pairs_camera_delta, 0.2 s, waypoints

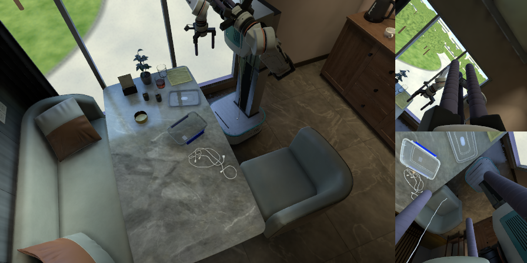R 27 -512 1444, 5 54 84, -51 -71 49, 116. L 77 -496 876, -60 -76 24, 42 -55 -72, 17. Camera 2218, -5 -54 -84

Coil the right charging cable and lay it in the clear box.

R: position x=+0 y=+0 z=+0 rotation rx=-0.1 ry=+0.0 rz=+0.0 | L: position x=+1 y=+5 z=+12 rotation rx=+13.4 ry=+17.6 rz=-5.4 grip=-6
